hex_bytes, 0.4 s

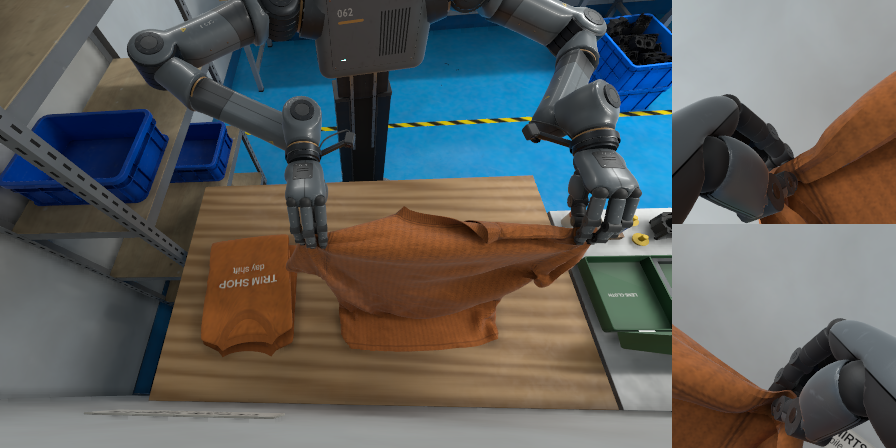R -69 485 240, 3 77 -64, 4 -64 -77, 0, tips 17 46 120, 25 59 125, 6 59 125, -13 51 121. L 373 484 231, -7 77 -64, 7 64 77, 0, tips 18 -46 120, 25 -60 126, 6 -59 125, -13 -51 121. Base. Camera 957, -7 87 48, 100 8 0

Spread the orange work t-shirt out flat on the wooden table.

81F56E82F8538187FCFFF800800800800800800800800800800800800817A908337A780C7EFFFF800800800800800800800800800800800800800800800
